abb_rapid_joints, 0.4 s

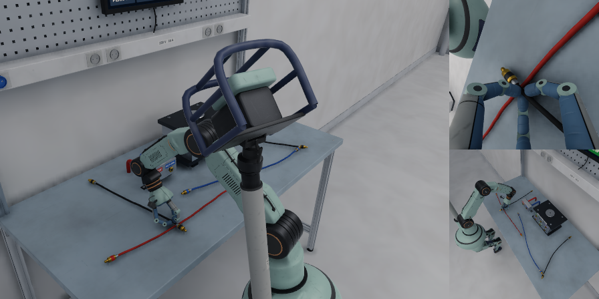R joints 0 34 88 2 82 3, 388 6 13, -57 3 -82, 82 -5 -58, 8, tips 0 -14 131, 11 4 132, -9 3 132. Torso joints 201. Base. Camera -363 863 1009, 46 -73 -51, -83 -55 4
MoveAbsJ [0.3,34.2,88.2,1.9,82.3,2.6], vmax, fine, tool0;
g_MoveTo 7.7;
Set_thumb [0.0,-14.4,130.9];
Set_index [10.7,3.6,132.3];
Set_middle [-9.3,3.4,132.4];
Set_torso [201.3];
Set_base [0.0,0.0,0.0];

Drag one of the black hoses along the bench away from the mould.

MoveAbsJ [0.3,33.3,88.0,1.9,83.6,2.6], vmax, fine, tool0;
g_MoveTo 0.0;
Set_thumb [0.0,-11.4,129.9];
Set_index [1.8,0.8,127.2];
Set_middle [-0.5,0.5,126.7];
